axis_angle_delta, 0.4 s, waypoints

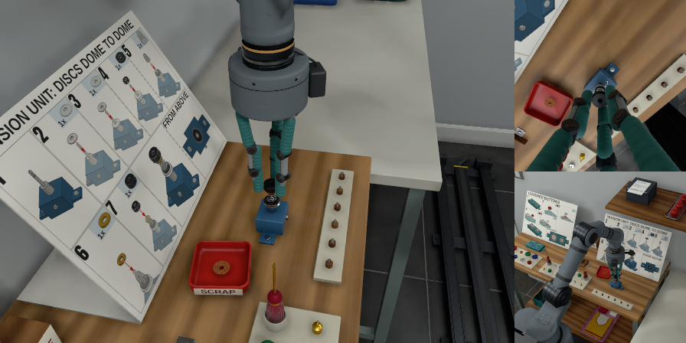R 610 -48 90, 0 0 -100, -11 -99 0, 23. Camera 494 448 529, 21 -74 -63, -97 -23 -4

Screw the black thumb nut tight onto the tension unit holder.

position: 0.0 0.0 0.1; rotation: -0.03 -0.04 -1.00 0.8; gripper: 3.9
